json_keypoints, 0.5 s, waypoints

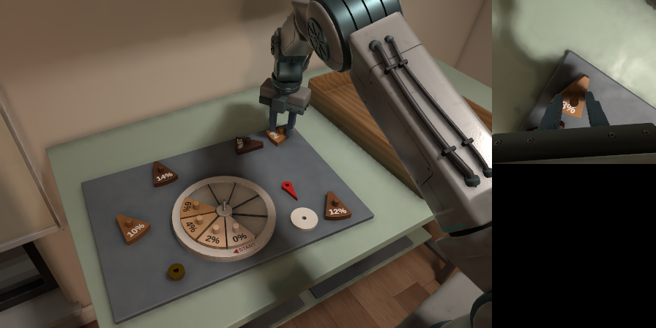R 671 -203 40, 0 0 -100, -88 -48 0, 34. Base. Camera 110 333 639, 58 -44 -69, -59 -81 3
{"arm": {"points": [670.9, -203.2, 160.3, 694.5, -190.7, 40.3, 647.3, -216.2, 40.3]}, "base": [0.0, 0.0, 0.000]}

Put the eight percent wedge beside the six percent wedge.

{"arm": {"points": [670.3, -202.9, 160.6, 679.1, -198.4, 40.6, 661.5, -207.9, 40.7]}}
